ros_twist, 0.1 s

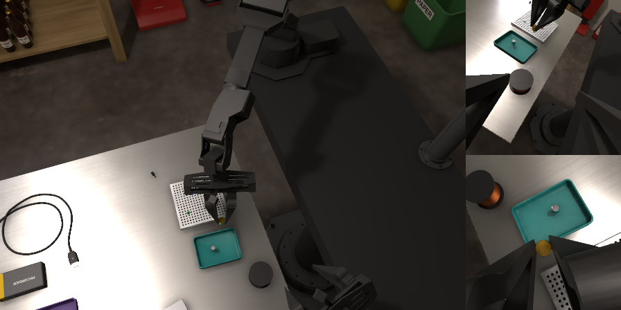R 395 16 918, 13 50 -86, 96 -28 -2, 14. L 299 214 1003, 21 -76 -61, -95 -30 6, 66. Camera 482 318 1755, -17 -46 -87, -95 32 1

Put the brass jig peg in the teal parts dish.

right_twist: {linear: {x: -0.022, y: 0.120, z: -0.048}, angular: {x: 0.04, y: -0.03, z: 0.16}}
right_gripper: {position: 0.012}
left_twist: {linear: {x: 0.000, y: 0.000, z: 0.000}, angular: {x: 0.00, y: 0.00, z: 0.00}}
left_gripper: {position: 0.066}
